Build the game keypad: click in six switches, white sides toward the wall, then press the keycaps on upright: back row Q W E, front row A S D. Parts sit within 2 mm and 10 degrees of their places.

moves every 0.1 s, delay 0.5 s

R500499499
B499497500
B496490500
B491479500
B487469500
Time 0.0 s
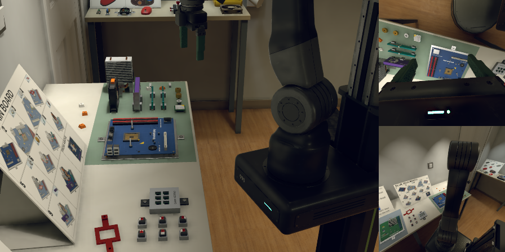C527 R501610584500600500539500408110e550507519

R501501502 B483459500
B480452500
B477446501
B476441501
B474438500
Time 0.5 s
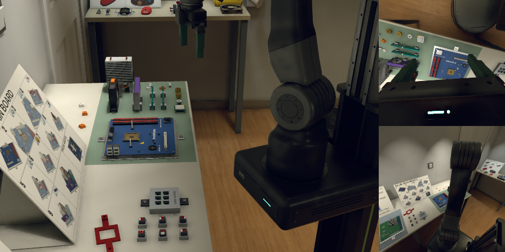C527 R501610592500600500539500408110e550507527

B474437500
B474438500
B476441500
B477446500
B480452500
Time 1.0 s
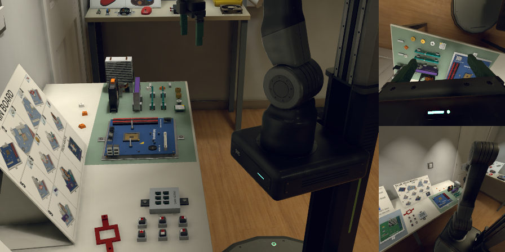C527 R501611624500600500539500408110e549507559

B483459500
B487468500
B491478501
B495489501
hold
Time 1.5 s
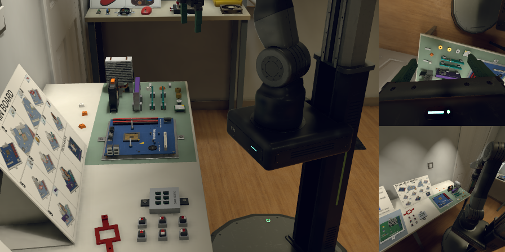C527 R501611654500600500539500408110e549507586

hold
hold
hold
hold
hold
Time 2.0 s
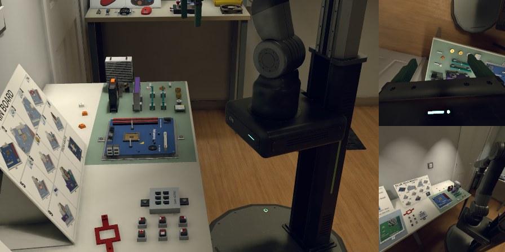C527 R501610667500600500540500408110e549507602

R500500497500500500460
R499502485500500500460
R498505470500501500460
R498507453501502500500
R497510443500502500460
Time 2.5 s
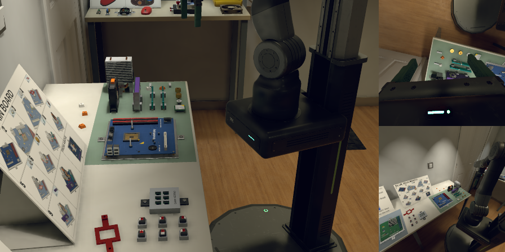C527 R500611667500600500540500408110e549507602

R496511437500502500460
R496511437499503500460
R496511436499503501477
R496511437499503501500
R496511437500503500500
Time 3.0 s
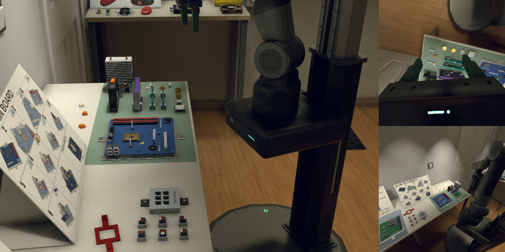C527 R499614649500600501538500407068e555505594

R496512437499504500500
R496512436499504500500
R496511436499503500500
R495511437499503500500
R495512437499504501500
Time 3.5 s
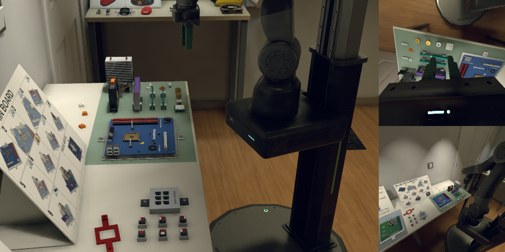C527 R497619620500600501533501406024e563505587

R495512437499504500500
R496511436498504500500
R495511436498504500500
R495511436499504500500
R495512437499504500500
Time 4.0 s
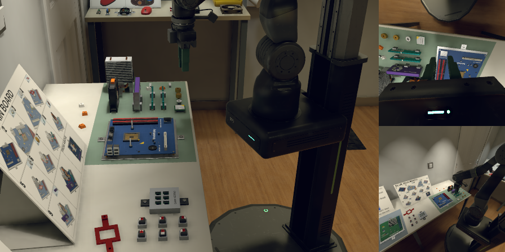C527 R495626586500600501527501404024e564505586

R495512436499504500500
R495512436499503500500
R495511436499503500500
R495511437498503500500
R495511437499504500500
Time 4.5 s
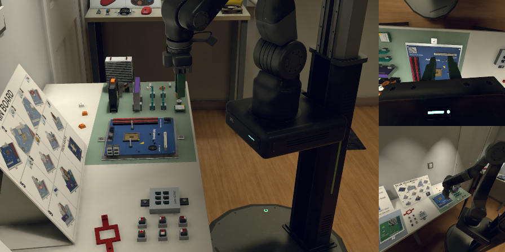C527 R493632550500600501519501402024e551506574

R495512437499504500500
R495512437499503500500
R495512437499502500500
R496513437499502500500
R496514438499503500500
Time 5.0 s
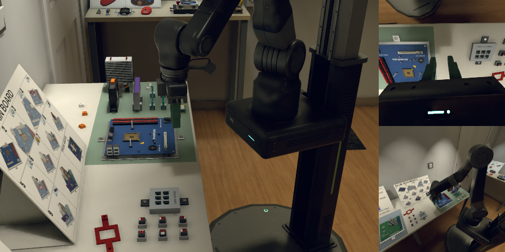C527 R491638520500600501514501401024e543511558

R496514441
R496513449
R497512459499501500500
R498510474
R499508486
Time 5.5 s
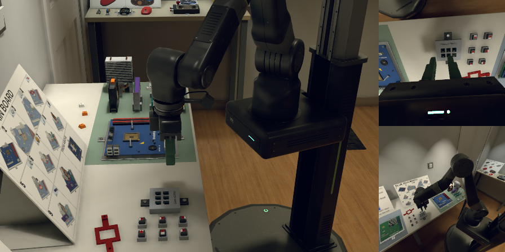C527 R489646483500600501508501400024e536524532

R499504495
hold
hold
hold
hold
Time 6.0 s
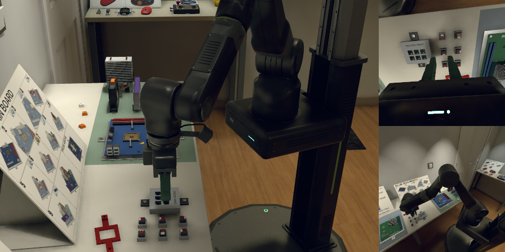C527 R488651464500600501506501400024e533534520

hold
R501498502
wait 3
R498510501
R496521501
R495527501
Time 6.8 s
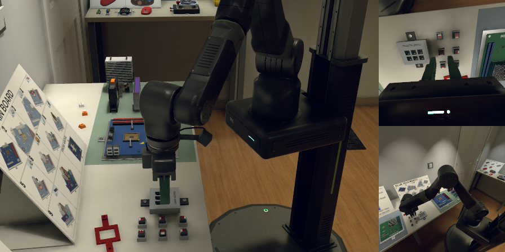C527 R487652464500600500506500400024e533535519

R496525501499499501500
R499519502
R500511501500500500500
R501506501
R500503501
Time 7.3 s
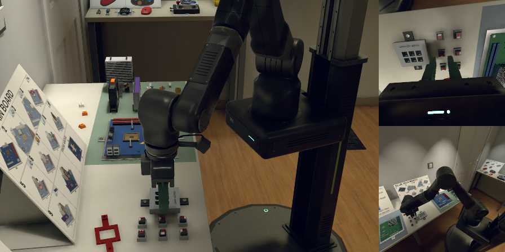C527 R486658464501600501506500400024e532537517

hold
hold
R501499501500500500476
hold
hold
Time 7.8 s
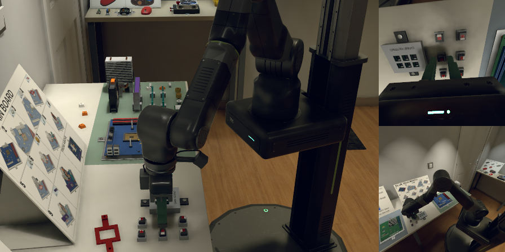C527 R485666464500600500507500400024e529542513

hold
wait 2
R500498501
R500493501
R500488501
R500483503
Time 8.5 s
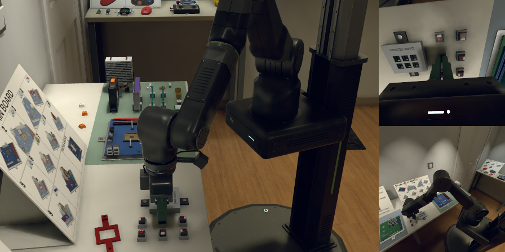C527 R485666464500600500507500400003e529542513

R499482508
R497484519
R494488530
R494494532
R495500527
R497503518
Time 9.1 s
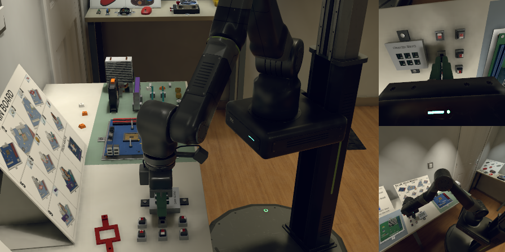C527 R485661464500600500507500400003e530539516

R498504511
R500502505
hold
hold
hold
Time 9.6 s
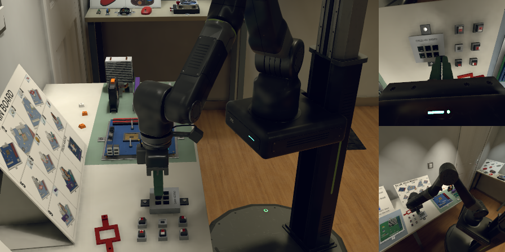C527 R482658477500600500507500400003e529533523

R500507501
R500513501
R500513501
R501508502
R501505502
R500504501
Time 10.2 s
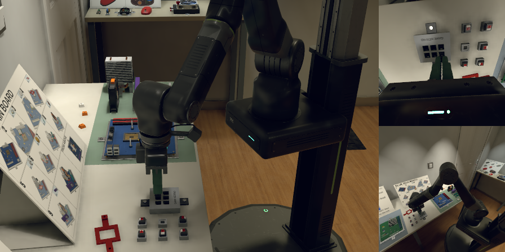C527 R482659479500600500507500400003e528533523

R500505500
R500506501
R501508501
R501510501
hold
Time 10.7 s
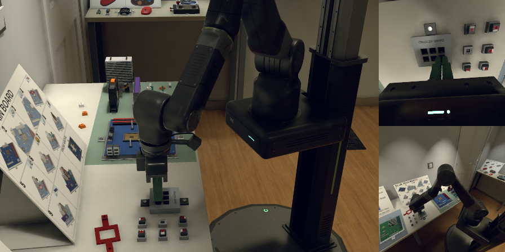C527 R482664479500600500507500400003e527536521

R500509501500500500500
R500503501
R500498501
R500497501
hold
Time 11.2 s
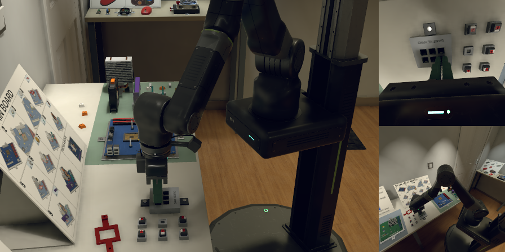C527 R482665479500600500507500400003e526537520

hold
R500496501500500500510
R500496501500500500509
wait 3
R501500501
R501498501
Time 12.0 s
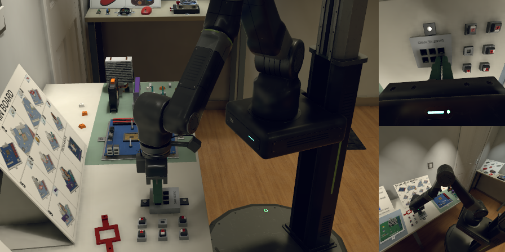C527 R482665479500600501507501400003e527537520

R501493501
R500488499499500500512
R498484495
R493485486500501500500
R487490475
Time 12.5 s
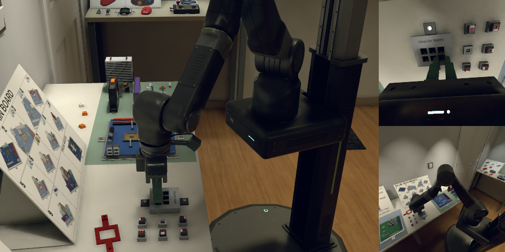C527 R482664479500600501507501400012e527536521

R485496470500501500500
R486500472500501500500
R490503480
R494505489
R498504495
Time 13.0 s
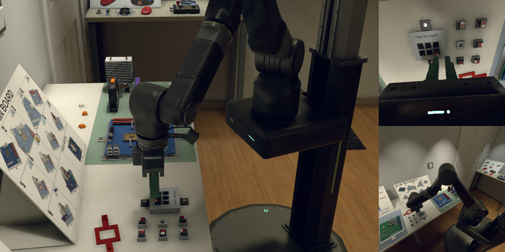C527 R479658473500600500506500400024e527536521

hold
hold
hold
R500506502
R500513502500499500500
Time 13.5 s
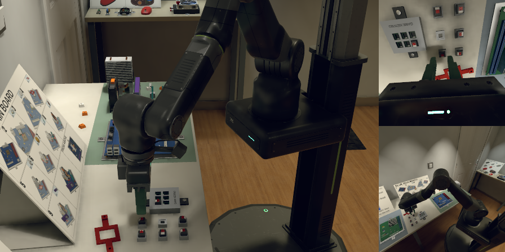C527 R474660463500600500505500400024e524543515

R500514502
R501509501
R501505501
R501503501
R500501501
hold
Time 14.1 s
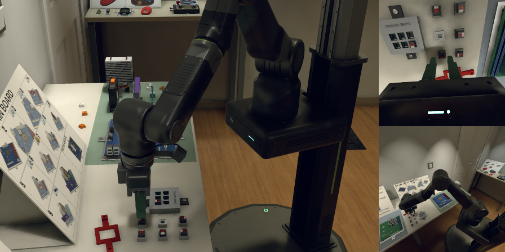C527 R474664463500600501506501400024e523545514

R500499501499499500476
hold
hold
hold
hold
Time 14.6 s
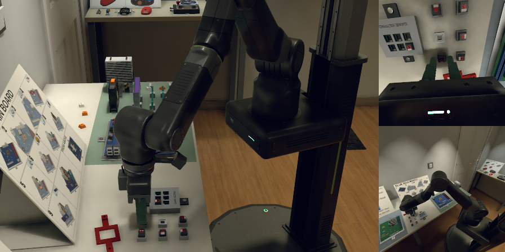C527 R474666463500600500506500400024e523546513

hold
R501498501
R501494501
R501488502
R502481506
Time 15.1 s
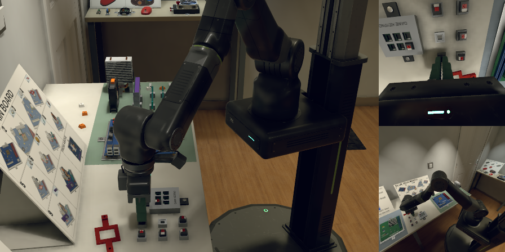C527 R474666463500600500507500400003e523546513

R504478512
R510481526
R515488540
R515495542
R513501535501500500500
R508505523
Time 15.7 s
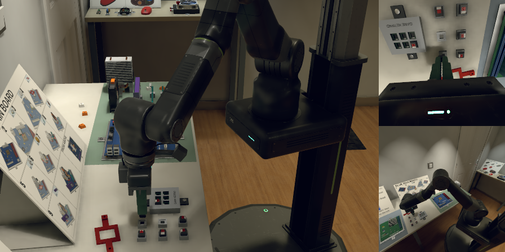C527 R475660464500600500507500400003e524543515

R505506513
hold
R501501502
hold
hold
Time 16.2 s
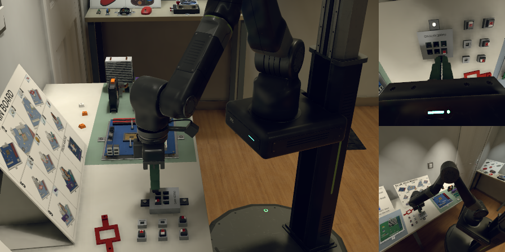C527 R481658483500600500507500400003e528532526

hold
R501506501
R501512501
R501513501
R501508501
R500505501
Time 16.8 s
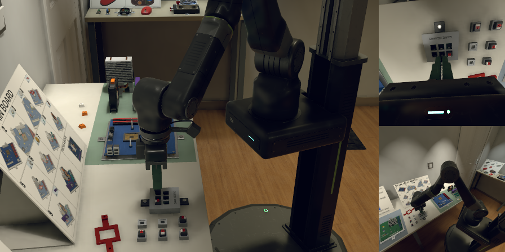C527 R482659484500600500507500400003e528532526

R500504501
R500505501
R501506501
R501508501
R501510501
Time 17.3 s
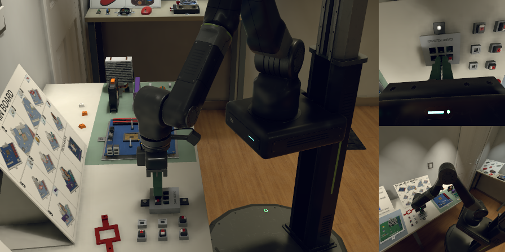C527 R482664484500600501507501400003e527534523

R500510501
R500509501
R501503501
R501498501
R501497501
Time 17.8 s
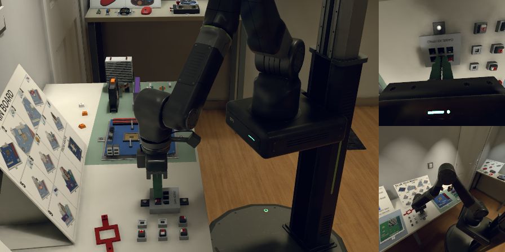C527 R482665484500600500507500400003e526535522

hold
hold
R501497501499500500510
R500497501499500500509
hold
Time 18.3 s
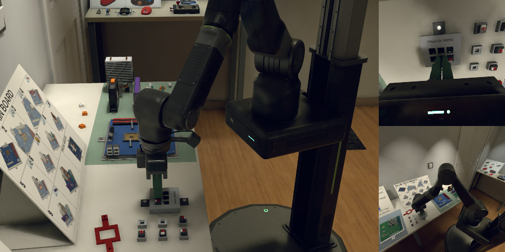C527 R482665484500600501507500400003e526535523

hold
hold
hold
R501497501
R501492501
R501487498500500500512
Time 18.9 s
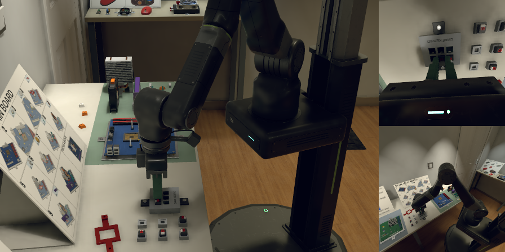C527 R482665484500600500507500400012e526535523

R502483493
R504483481
R505486466
R506492456
R508497453
R507501457
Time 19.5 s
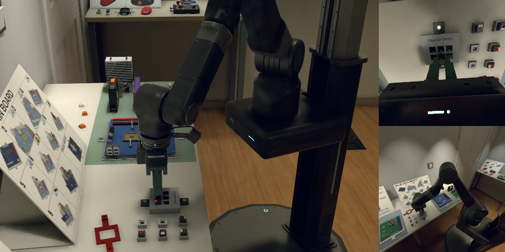C527 R482661483500600500507500400012e528533525

R506504464
R504506475
R503507486
R502505494
R501502499
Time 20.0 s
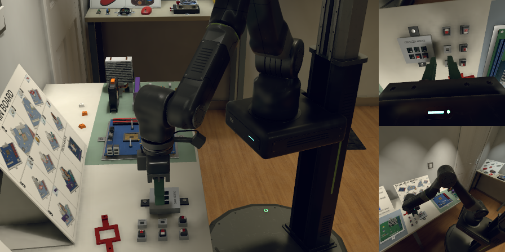C527 R484656465500600500507500400024e531537518

R500500501
hold
hold
hold
R501506502
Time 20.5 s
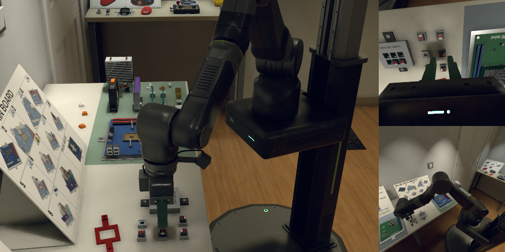C527 R486660452500600500507500400024e531544510

R500513502
R500514501
R500510501
R501506501
R501503501500501500476
hold
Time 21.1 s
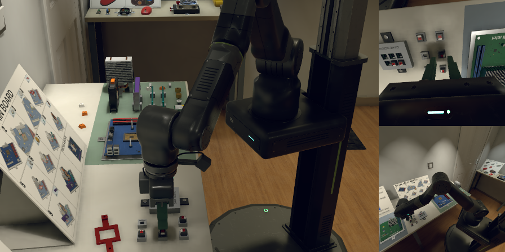C527 R486663453500600500507500400024e531545509

hold
hold
hold
hold
R500498501
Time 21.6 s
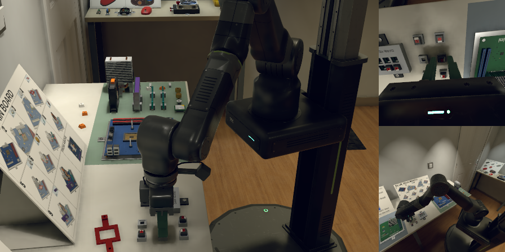C527 R486666453500600500506500400024e530547508

R500493501
R500487502500501501500
R500482505500508501500
R500480511500517500500
R498482520500528500500
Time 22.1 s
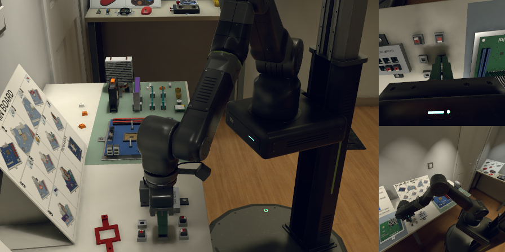C527 R486666453500600500506500400003e530547508

R497486528500537500500
R496490531500540500500
R496494531500540500500
R497497530500540500500
R497499530500541500500
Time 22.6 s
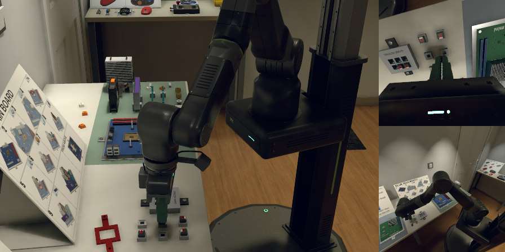C527 R486659456500600500489500401003e531543512

R496500532500541500500
R496501532500539500500
R497502531500534500500
R497504528500528500500
R498506522500517500500
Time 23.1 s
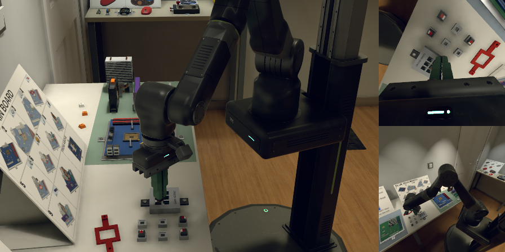C527 R484655471500600500425500434003e531535521

R499506514500507500500
R500504506500502501500
hold
R501499501500500500500
hold
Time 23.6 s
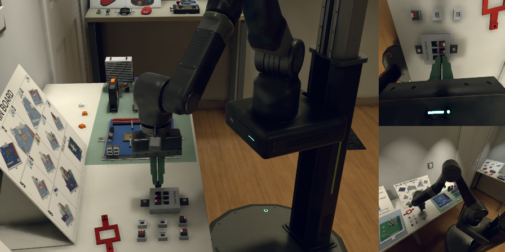C527 R482657486500600500401500490003e529530528

R500499501
hold
R500501501
R501507501
R501512501
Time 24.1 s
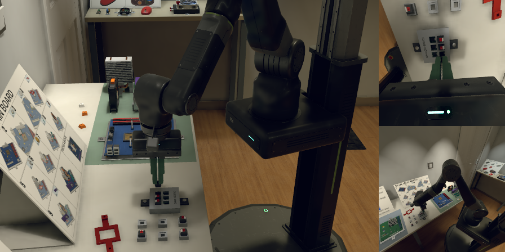C527 R481659489500600500400500493003e528530528

R501512501
R500509501
R500505501
R500504501
R501505501
R501506501
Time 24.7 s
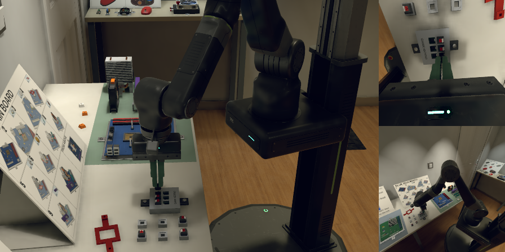C527 R481662488500600500400500493003e527532527

R501508501
R501510501
hold
hold
R500503502
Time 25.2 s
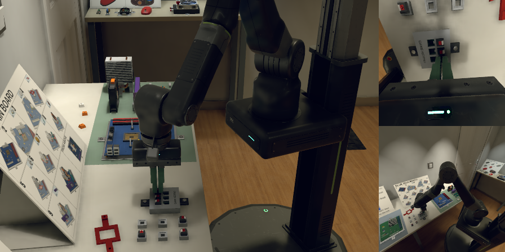C527 R481665488500600500400500493003e525534525

R500498502
R500496502
hold
hold
R500496501500500500510
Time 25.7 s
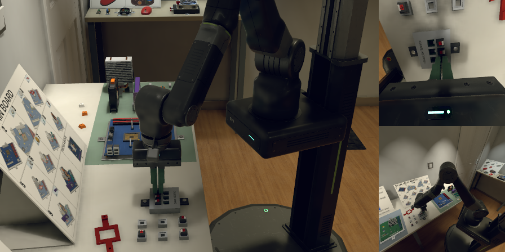C527 R481666488500600500400500493003e525534525

R500496501500500500509
hold
hold
R501497501
R501493501
R500487497500500500512
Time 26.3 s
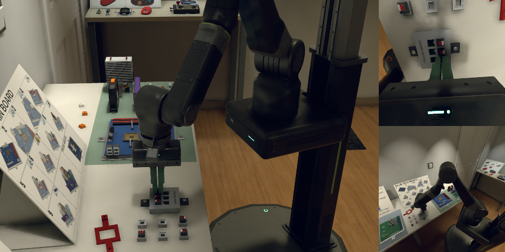C527 R481665488500600500400500493003e525534525

R498482490
R496482477
R493487460
R491493449
R490498446
